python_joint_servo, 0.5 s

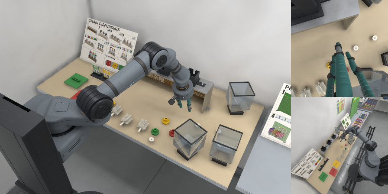R joints 61 -42 67 79 7 18 -61, 645 -301 108, 32 -6 -94, 40 -90 19, 46. Torso joints 860. Base. Camera -354 -652 1164, 62 38 -69, 52 -85 -1
arm.servo_j([1.068, -0.726, 1.162, 1.378, 0.124, 0.319, -1.059])
arm.gripper.move(0.046)
torso.move(0.860)
base.move(0.000, 0.000, 0.000)

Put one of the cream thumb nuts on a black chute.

arm.servo_j([1.149, -0.645, 1.359, 1.161, 0.254, 0.326, -1.172])
